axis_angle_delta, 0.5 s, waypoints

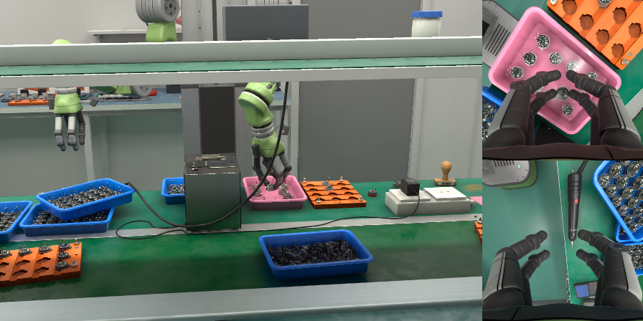R 434 -444 156, 0 2 -100, 100 -7 0, 47, tips 18 -31 146, 18 31 146, -18 31 146, -18 -31 146. L 559 138 60, -17 23 -96, 80 59 0, 7, tips 18 12 145, 18 -10 144, -18 -17 146, -18 19 146. Base. Camera 1971 -67 525, -96 7 -27, 8 100 -1

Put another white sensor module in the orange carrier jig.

right position: 0.0 0.0 0.0; rotation: -0.72 0.16 0.67 0.2; gripper: 4.7; thumb: 0.0 -0.1 0.0; index: 0.0 0.0 0.0; middle: 0.0 0.0 0.0; ring: 0.0 -0.1 0.0
left position: 1.2 12.3 1.1; rotation: 0.00 0.00 -1.00 47.0; gripper: 0.7; thumb: 0.0 0.1 0.0; index: 0.0 0.0 0.0; middle: 0.0 0.8 -0.3; ring: 0.0 -0.8 -0.3
base: 0.0 0.0 0.0
